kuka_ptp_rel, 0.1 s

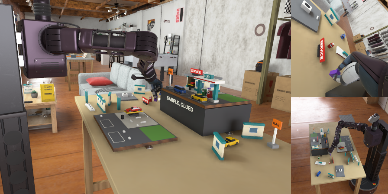R joints 91 43 -112 102 47 -46 43, 562 -132 911, 15 -22 -97, 83 56 0, 3, tips 12 26 104, 13 47 106, 5 36 56, -8 34 50, -18 33 45. Torso joints 681. Base. Camera -141 -986 1187, 58 78 -25, 81 -59 3

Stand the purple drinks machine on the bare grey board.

PTP_REL {A1 2.32, A2 1.39, A3 -0.57, A4 2.10, A5 3.96, A6 1.78, A7 -5.86}
GRIP(0.0)
SET_middle({middle_x 0.0, middle_y 0.0, middle_z -1.2})
SET_little({little_x -0.2, little_y 1.0, little_z -1.0})
